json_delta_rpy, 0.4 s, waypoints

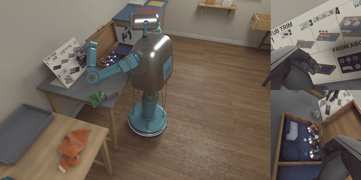R 419 -227 1013, -7 -12 -99, 48 87 -14, 40, tips 15 9 125, 15 84 125, 7 44 74. L 562 266 988, 15 -19 -97, -82 -58 -2, 40, tips 15 -19 124, 21 -74 125, 4 -74 126. Base. Camera -455 1108 1824, 36 -62 -69, -86 -51 1

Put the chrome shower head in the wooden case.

{"right": {"position": {"x": 0.1, "y": -0.1, "z": 0.2}, "rotation": {"roll": -0.1, "pitch": 0.0, "yaw": 0.0}, "thumb": {"thumb_x": 0.0, "thumb_y": -0.1, "thumb_z": 0.0}, "index": {"index_x": 0.1, "index_y": 0.0, "index_z": 0.0}, "middle": {"middle_x": 0.1, "middle_y": 0.0, "middle_z": -0.3}}, "left": {"position": {"x": -54.6, "y": -19.0, "z": -72.5}, "rotation": {"roll": -5.0, "pitch": -2.7, "yaw": 8.9}, "grip": 0.41, "thumb": {"thumb_x": 0.1, "thumb_y": -0.1, "thumb_z": 0.3}, "index": {"index_x": -0.2, "index_y": 0.0, "index_z": 0.7}, "middle": {"middle_x": 0.0, "middle_y": 0.2, "middle_z": -0.1}}}
